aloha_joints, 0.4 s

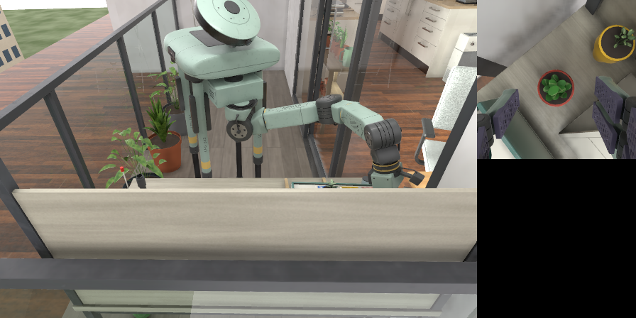R joints -54 107 78 75 91 91 -47, 860 181 168, 33 15 -93, 42 -91 0, 72. Torso joints 619. Base. Camera 1230 -437 807, -74 31 -59, 40 92 -3
[-0.950, 1.875, 1.360, 1.312, 1.594, 1.595, -0.821, 0.60, 0.619, 0.000, 0.000, 0.000]

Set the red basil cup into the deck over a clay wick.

[-0.958, 1.860, 1.374, 1.337, 1.617, 1.568, -0.831, 0.61, 0.619, 0.000, 0.000, 0.000]
